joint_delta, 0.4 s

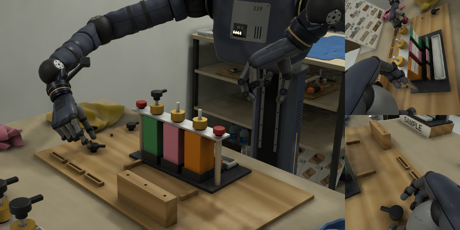R joints 65 46 -76 70 120 -51 -20, 606 -187 844, -28 48 -83, 83 55 3, 29, tips 15 16 124, 15 77 125, 7 44 74, -10 40 66, -22 39 59. L joints 103 67 -94 101 119 -67 -39, 500 260 1027, 0 0 -100, -34 94 0, 42, tips 15 -18 124, 24 -75 125, 6 -75 125, -10 -40 66, -21 -39 60. Torso joints 651. Base. Camera 1445 732 1371, -74 -57 -35, -61 79 0

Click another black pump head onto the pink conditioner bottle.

R603530387666221576710500t501500501i500500500m500500501r500500500l501500500 L500500500500500500500499t500500500i500500500m500500500r500500500l500500500
